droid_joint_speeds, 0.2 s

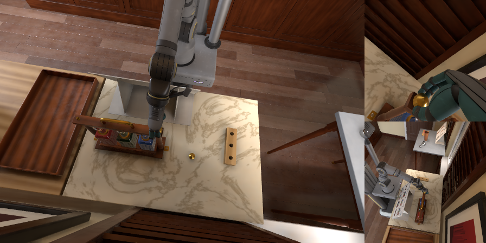R joints 13 5 10 112 -8 27 11, 514 -19 254, -1 1 -100, 99 -14 -1, 21, tips 12 21 104, 20 54 106, 5 56 105. Torso joints 574. Base. Camera 705 44 802, -39 2 -92, -13 99 8

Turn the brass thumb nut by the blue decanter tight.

[-0.55, 0.24, -0.12, -0.30, -1.26, 0.96, 2.56, 0.93, 0.000, 0.000, 0.000, 0.000, 0.000, 0.000, 0.000, 0.000, 0.000, 0.000, 0.000, 0.000, 0.00]
